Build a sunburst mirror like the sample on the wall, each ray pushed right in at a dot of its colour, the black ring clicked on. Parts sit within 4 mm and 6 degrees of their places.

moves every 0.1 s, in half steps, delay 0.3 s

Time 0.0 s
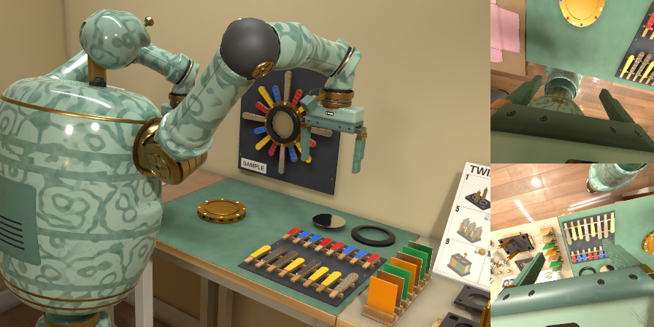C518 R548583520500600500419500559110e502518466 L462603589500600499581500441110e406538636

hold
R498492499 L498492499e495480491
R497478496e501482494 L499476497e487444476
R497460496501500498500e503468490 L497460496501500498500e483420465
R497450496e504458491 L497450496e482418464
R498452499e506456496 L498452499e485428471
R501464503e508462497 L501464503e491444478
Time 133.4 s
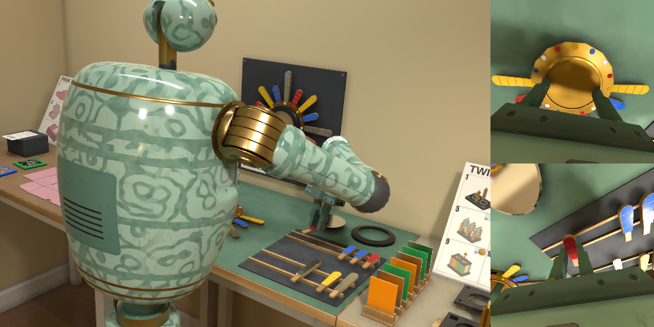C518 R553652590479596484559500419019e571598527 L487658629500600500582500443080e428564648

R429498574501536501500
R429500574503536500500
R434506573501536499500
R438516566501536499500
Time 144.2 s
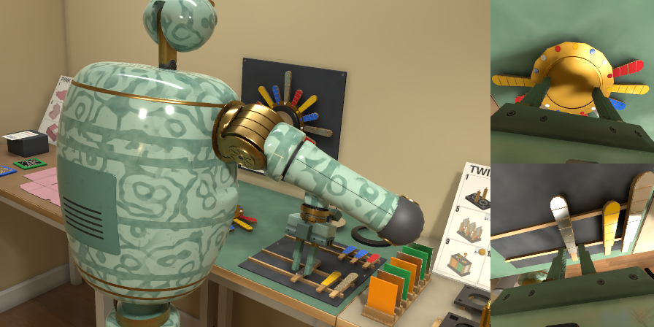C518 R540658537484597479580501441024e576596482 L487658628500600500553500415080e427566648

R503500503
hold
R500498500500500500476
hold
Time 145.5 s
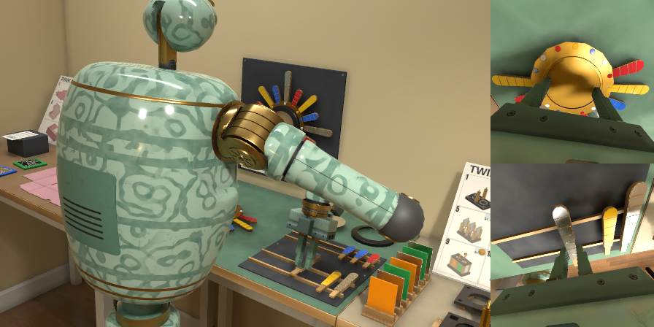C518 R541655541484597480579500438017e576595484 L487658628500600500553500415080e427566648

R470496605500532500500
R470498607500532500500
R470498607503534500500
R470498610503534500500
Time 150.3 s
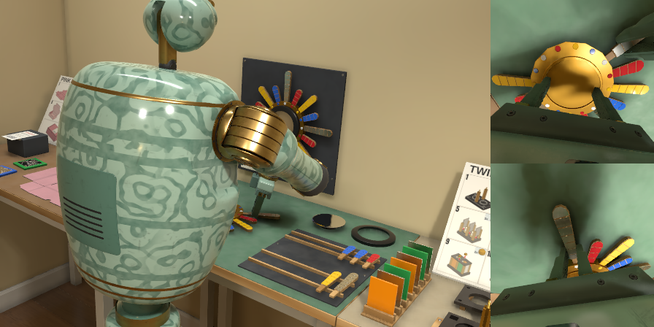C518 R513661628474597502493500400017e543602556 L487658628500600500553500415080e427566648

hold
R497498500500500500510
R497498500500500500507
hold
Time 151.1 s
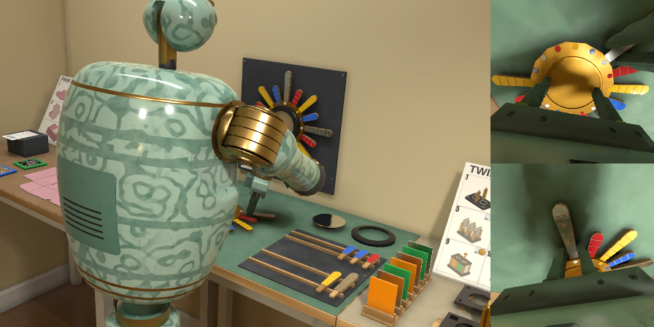C518 R510661628475597502493500400024e541603557 L487658628500600500552500415080e427566648

R519464483500490500500
R536466465500478500500
R555474448500472500500 L499500501500504500500
R567484434500468500500 L499500501500508500500
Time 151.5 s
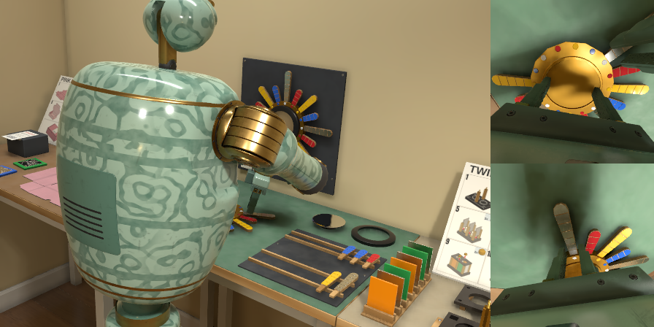C518 R510657627475597502493500400024e543601557 L487658628500600500552500415080e427566648

R575494428500468500500 L500500500500512500500
R578498425499466501500 L500500500501514501500
R579500424499466501500 L500500500501514501500
R581500422499466499500 L499500499499514501500
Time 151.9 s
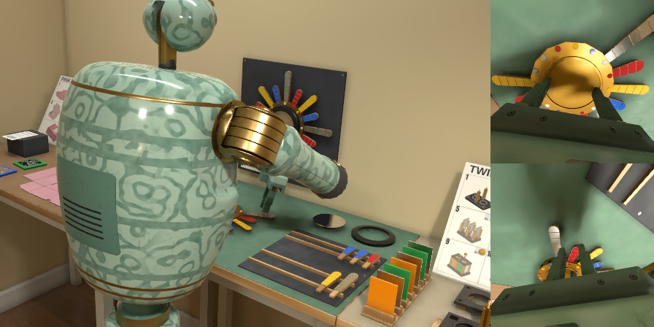C518 R522652616475597497514501401024e553601549 L487658629500600500550500413080e427566648

R580500421499468499500 L497500497501514501500
R581500422497466500500 L497500497501512501500
R582502424499466501500 L499500499499512501500
R579500424500466500500 L497500500500514503500
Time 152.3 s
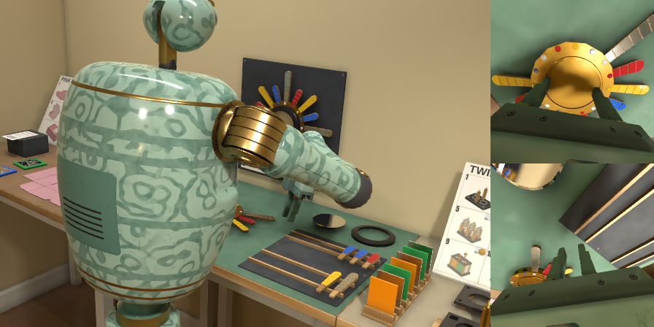C518 R538652600476597491537501407024e564601536 L487658629500600500542500409080e427566648

R579500424499468499500 L499500499501514501500
R581500425499468499500 L499500499500514503500
R572504430500468500500 L496500498500512503500
R564508437499468499500 L496500498501514501500
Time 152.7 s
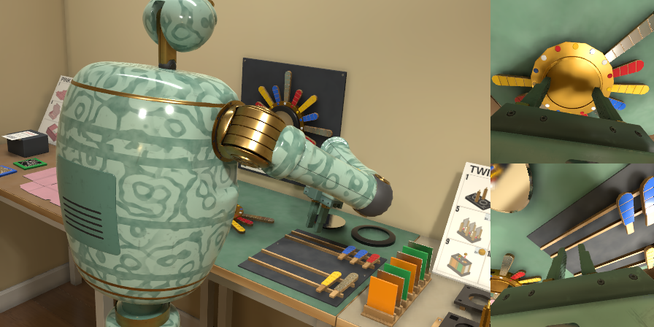C518 R555652584478597486558501418024e572599522 L487658629500600500534500406080e427566648

R551508452499472499500 L497500497500514503500
R536508465497478500500 L499500501500512503500
R521504481500488500500 L499500499501512501500
R507502493500496500500 L499500499501512501500
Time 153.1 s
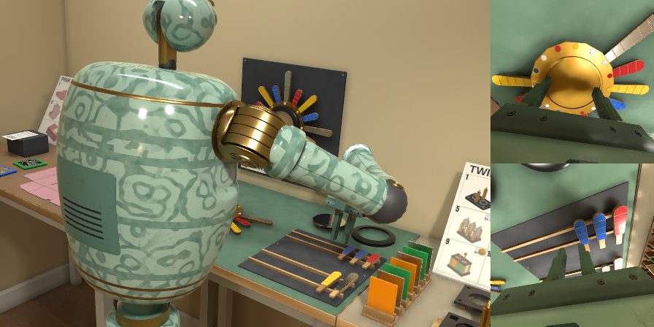C518 R570653570483597481575500434024e576597509 L487658628500600500526500403080e426567648

L499500499500510503500
L497500500501508501500
hold
hold
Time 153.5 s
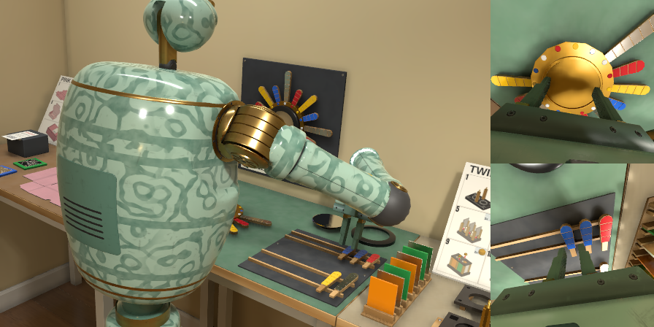C518 R573654567484596479580501440024e577597506 L487658628500600500519500402081e426567649

hold
hold
hold
R499498501
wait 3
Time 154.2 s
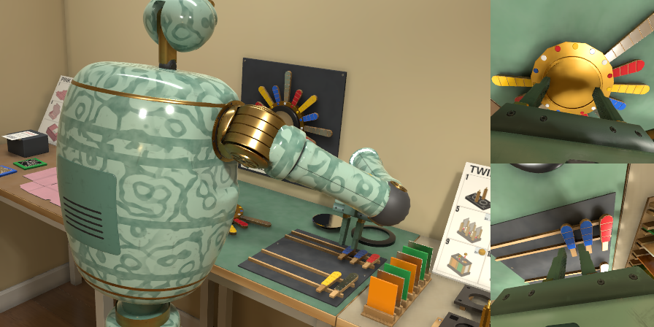C518 R573654567484596479580500440024e577597506 L487658629500600500517500401082e426567648

R497510500e493514501
R496520501500498500500
R497522503
R501518504
R507512507
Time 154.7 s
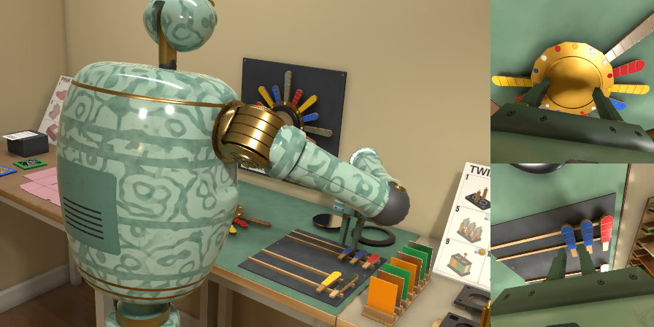C518 R573655567484597479580500440024e576598506 L487658629500600500517500401082e426567648

R508506512
R505500509501500499500
hold
hold
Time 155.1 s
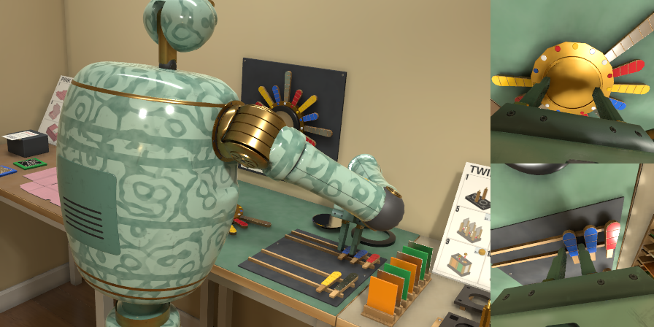C518 R573659568484596479580500440024e574601508 L487658629500600500517500401082e426567648

R500498500500500500476
hold
hold
R499500499
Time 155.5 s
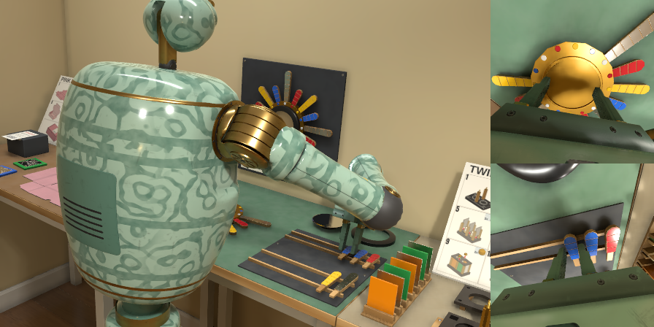C518 R574659570484597479580500440024e574601509 L487658629500600500517500401082e426567648

R499496499
R499484499
R497470503500502500500
R482468516500512500500
R463474536500524500500
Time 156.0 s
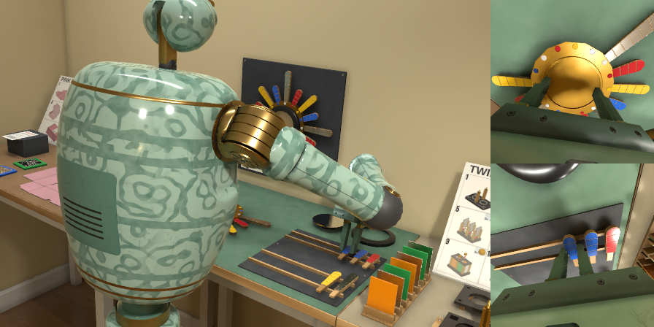C518 R574659570484597479580500440019e574601509 L487658629500600500517500401082e426567648

R443484556500530500500
R431488570500534500500
R423494576500536500500
R418496579501536501500
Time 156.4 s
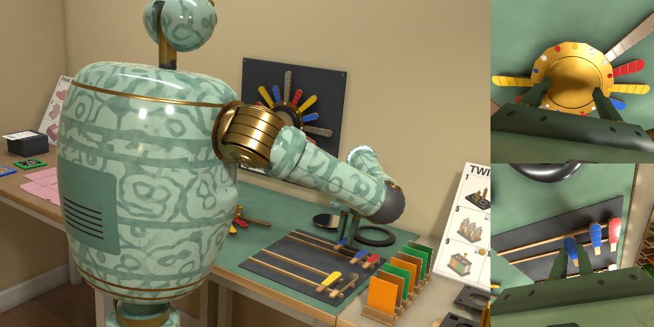C518 R571654573483597481575500434019e575598511 L487658629500600500517500401082e426567649

R418498582501536501500 L499500499500502500500
R418498582501538501500
R419498580500538500500
R419498580501536499500
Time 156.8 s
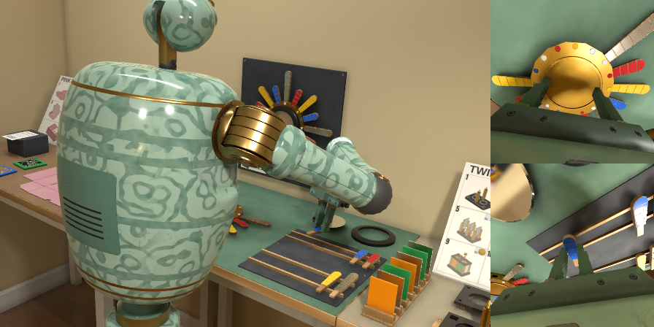C518 R556652589479597485556500417019e571599525 L487658629500600500516500401082e426567648

R422500581501536499500
R422502581501536501500
R426510574501536501500
R434522567501534499500
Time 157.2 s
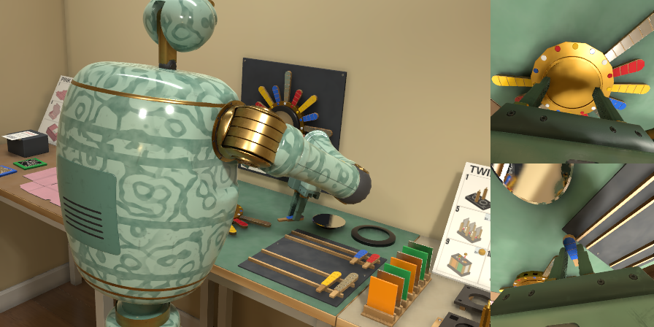C518 R539652606476597491532499405019e563599539 L487658629500600500516500401082e426567648

R450526552501532499500
R464524538503526500500
R482514519503516500500
hold
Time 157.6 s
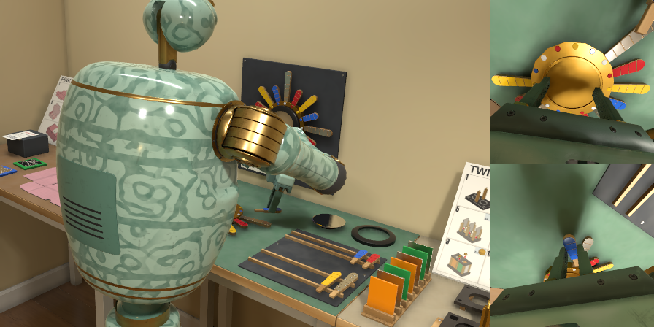C518 R524655622474597497506499400019e551599552 L487658628500600500516500401082e426567648

R500500500
hold
hold
hold
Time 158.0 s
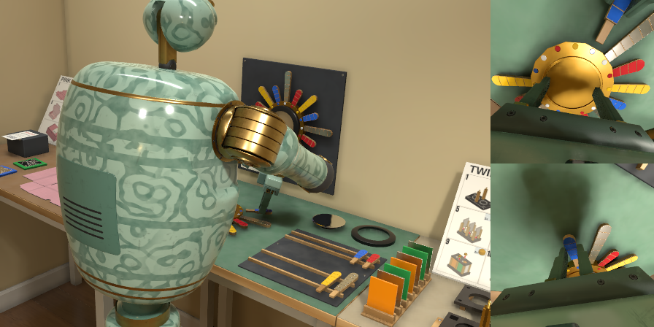C518 R519658628474597502494500400019e546600555 L487658628500600500516500401082e426567648

hold
R499510499500502500500
R496518498500506500500
R493514498
R492504500500502500500
R489500499
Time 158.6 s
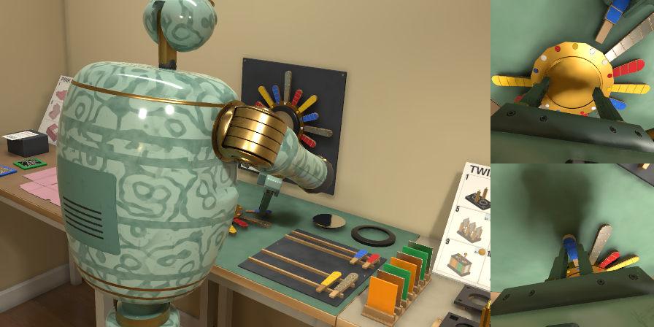C518 R519660628474597502493500400019e546600555 L487658628500600500516500401082e426567648

R484500501
R477500502
R472498501
R473498500
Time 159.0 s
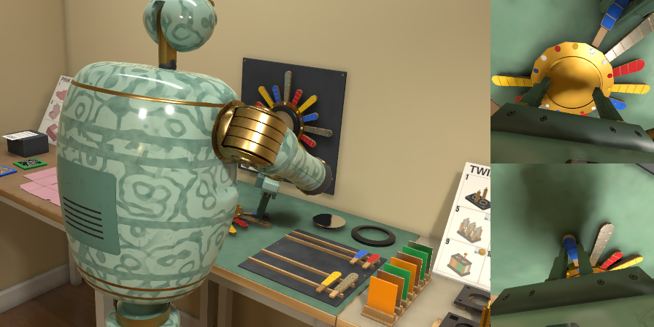C518 R517661628474597502491500400019e545601555 L487658628500600500516500401082e426567648

R477498499
R483500499
R489500499
hold
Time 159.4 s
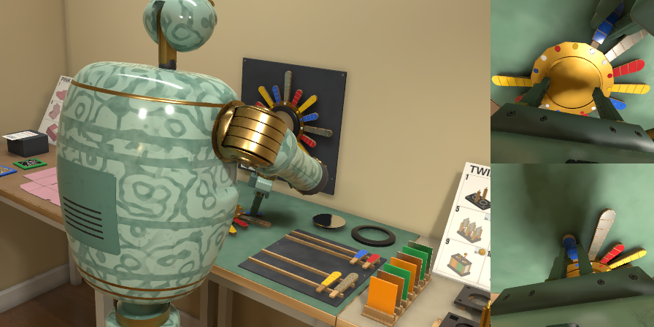C518 R512661628474597502491500400019e543602556 L487658628500600500516500401082e426567648

R497498500500500500510
R497498500500500500505
R499496499
R501484499
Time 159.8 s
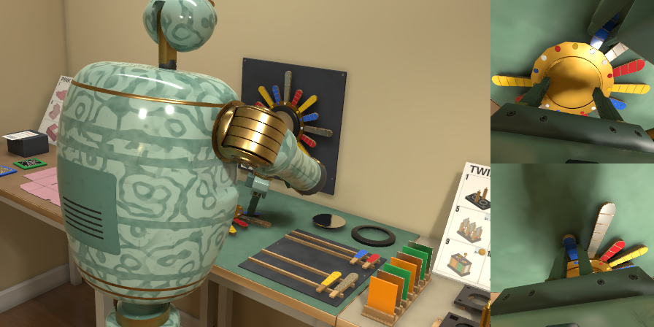C518 R510661628474597502491500400020e542602557 L487658628500600500516500401082e426567648

R506470495500498500500
R511464477500492500500
R521466454500484500500
R529476431500476500500 L500500500500504500500
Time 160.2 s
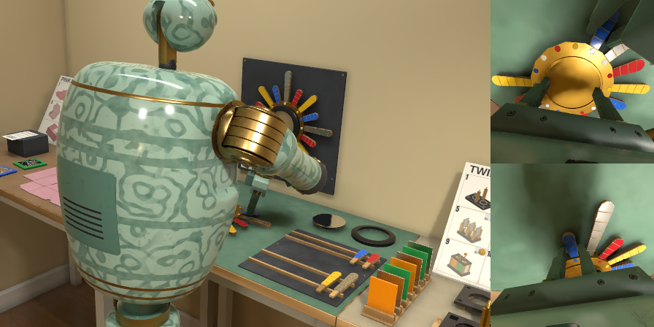C518 R510659628474597502491500400024e542602557 L487658628500600500516500401082e426567648

R536484414500474500500 L500500500500506500500
R542494403499474501500 L500500500500510500500
R545498401499472501500e558512424 L500500500500512500500
R544502399497472500500e553510421 L500500500501512501500
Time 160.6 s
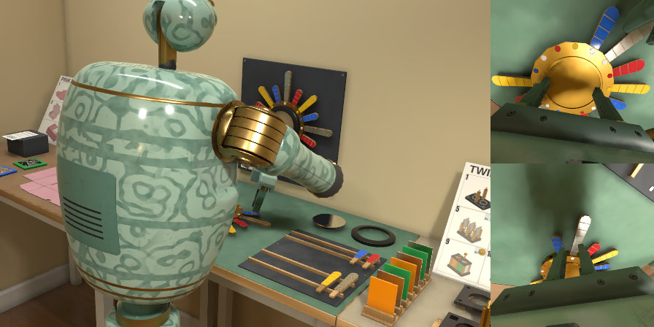C518 R515653617474597500504501400024e551601551 L487658629500600500515500401082e426567648

R543500398499472499500e548504419 L500500500501510501500
R545500398497472500500 L499500499500510500500
R544500399499472501500 L499500499500512500500
R544500399499472501500 L500500500500512500500
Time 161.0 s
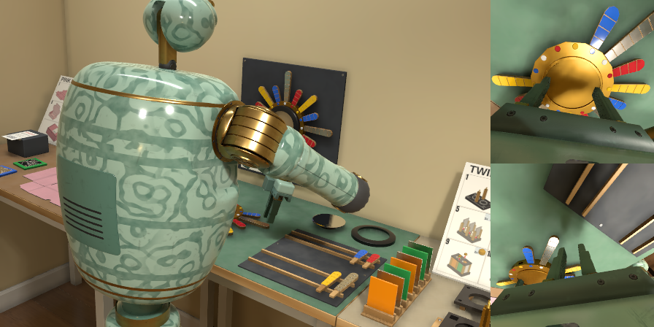C518 R523652597475597495522500403024e563603535 L487658629500600500508500400080e426567649

R544500399499472499500 L500500500500512500500
R544500399499474499500 L500500500500512500500
R545502398497472500500 L499500499501512501500
R545502398499472501500 L499500499501512501500
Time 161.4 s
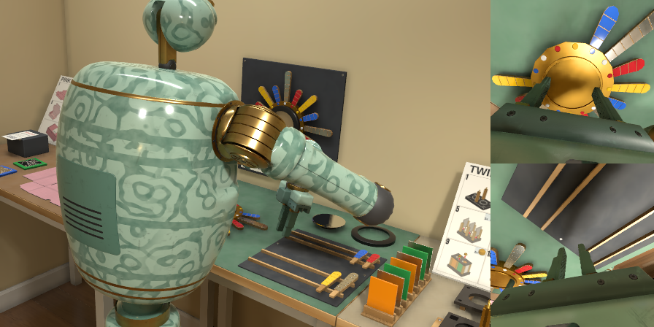C518 R532652576476597490541501409024e572602517 L487658629500600500502500400080e426568649

R544500399499472501500 L499500499500512500500
R544500399499474499500 L497500497501512501500
R545500401499474499500 L499500499501510501500
R541504407497474500500 L497500500500510500500
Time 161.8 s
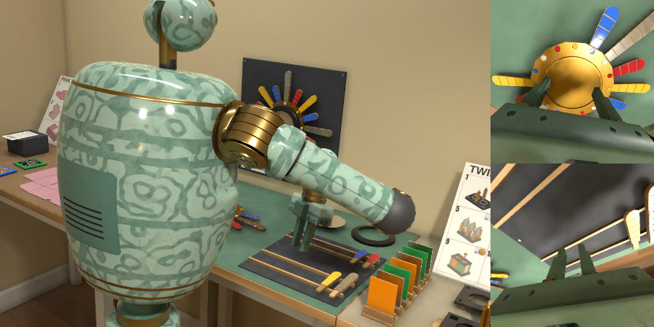C518 R541652555479597486558501419024e577598497 L487658629500600500494500400080e426568649

R536508417497474500500 L497500500501512501500
R529508436500476500500 L499500501501512501500
R521508454500480500500 L499500501500510500500
R510504475 L497500500500510500500
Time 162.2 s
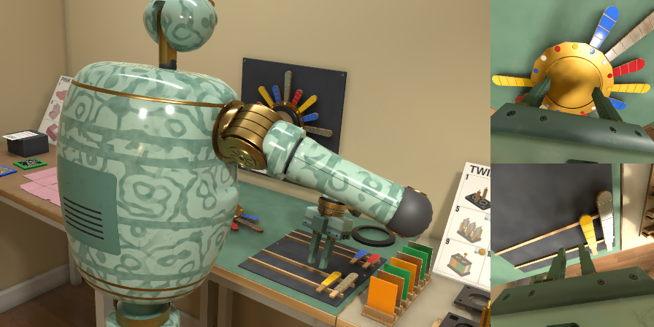C518 R550653535482597481572500431024e577590478 L487658628500600500488500401080e426568649

L500500500500510500500
L500500500500510500500
R500500500
L500500500500506500500
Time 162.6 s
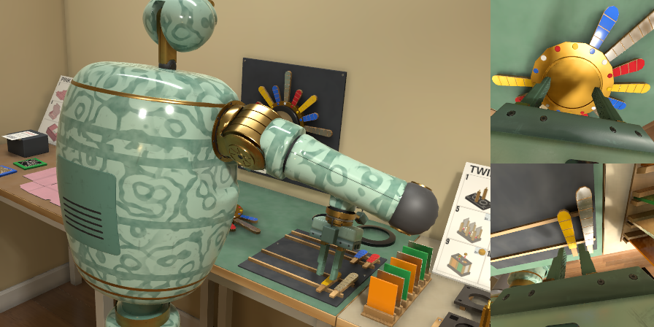C518 R553654527484597480580500440024e576584469 L487658628500600500481500402080e426568649

hold
hold
R500500500500498500500
hold
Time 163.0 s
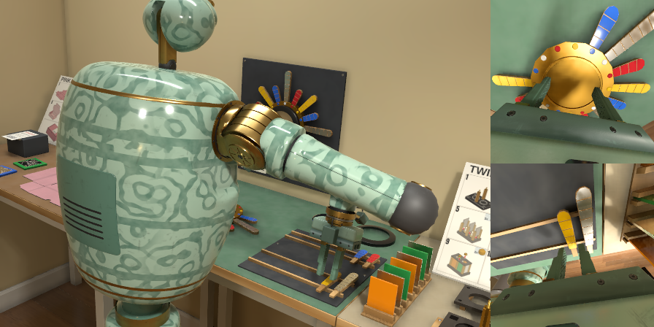C518 R554654527484597479580500439024e576584469 L487658629500600500477500403080e426569649

R500498500500500500500
hold
hold
hold
hold
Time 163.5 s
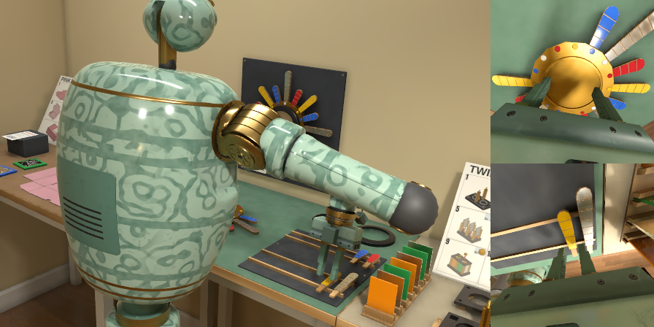C518 R554654527484597479580500440024e576584469 L487658629500600500477500403080e426569649

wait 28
R500510500
R500520500500498500500
R501524501
R503520503
R505512506
R507506510
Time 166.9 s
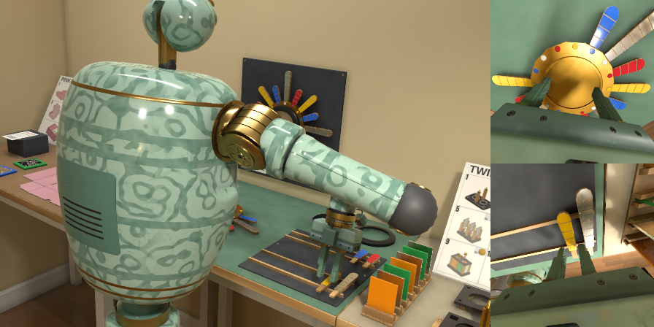C518 R554656527484597479580500440024e576585470 L487658629500600500477500403080e426569649

R507502510
hold
R500498500
R499498499500500500476
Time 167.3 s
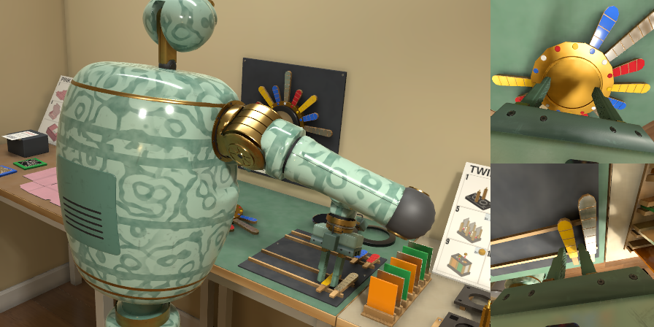C518 R555659528484597479580500441024e576587471 L487658629500600500477500403080e426569649

hold
hold
hold
R500498500
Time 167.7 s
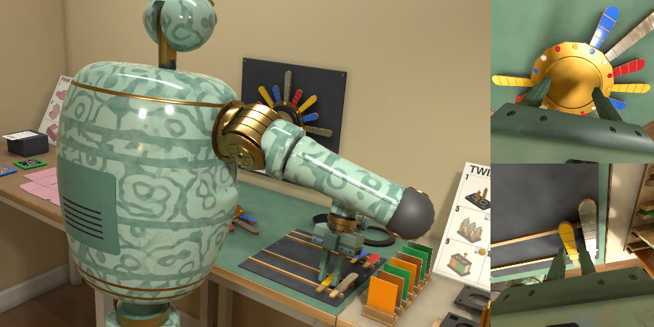C518 R555659529484597479580500441019e576588471 L487658629500600500477500403080e426569649

R500484500
R498470504500502500500
R490468522500510500500
R480476547500518500500
R470484575500524500500
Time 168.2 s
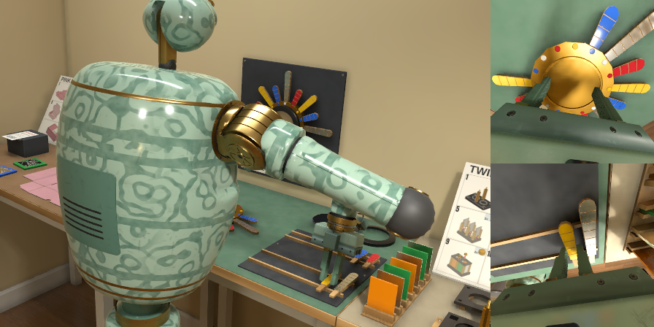C518 R555658529484596479580500441017e576587471 L487658629500600500477500403080e426569649

R464490591500528500500
R460494603500528500500
R459498607501528501500e492542599
R457498608503530500500e486538598
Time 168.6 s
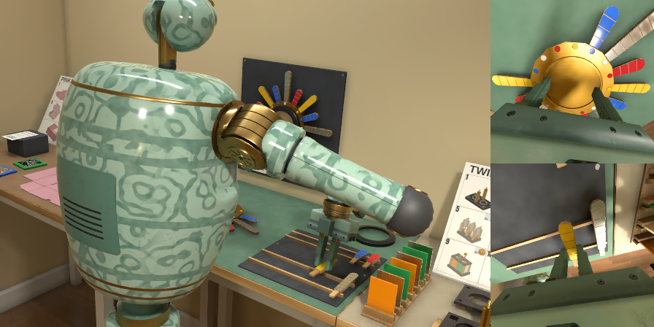C518 R552653538482597481573500432017e577590479 L487658629500600500477500403080e426569649

R457498605501530499500
R459498607501530499500
R458500610503530500500
R457500608503530500500
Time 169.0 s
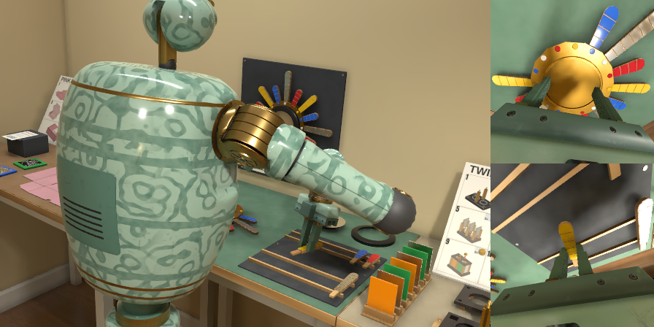C518 R544652560478596485557500418017e577598499 L487658629500600500477500403080e426569649

R459498607501528501500
R460498605501528501500
R460500608503530500500
R460500608501530499500
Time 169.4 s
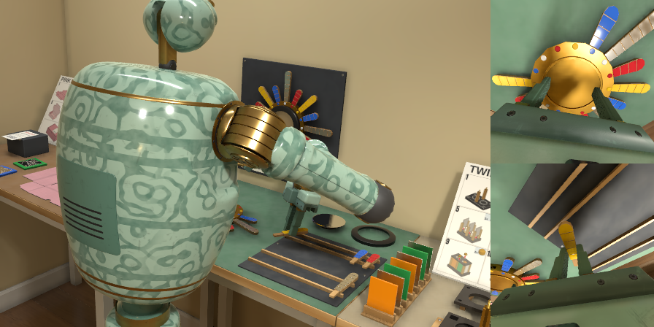C518 R535652583476597489539499408017e571601520 L487658629500600500476500403080e426569649

R460502605501530499500
R463512600503530500500
R467522589503528500500
R475526571503526500500
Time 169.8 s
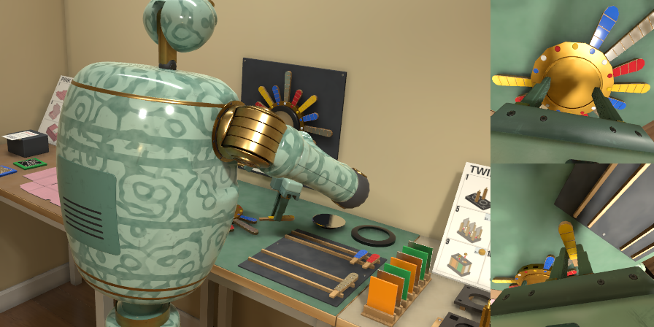C518 R527652605474596494519499402017e562601539 L487658629500600500476500403080e426569649

R482524551501522499500
R493516525
R500508508503504500500
hold
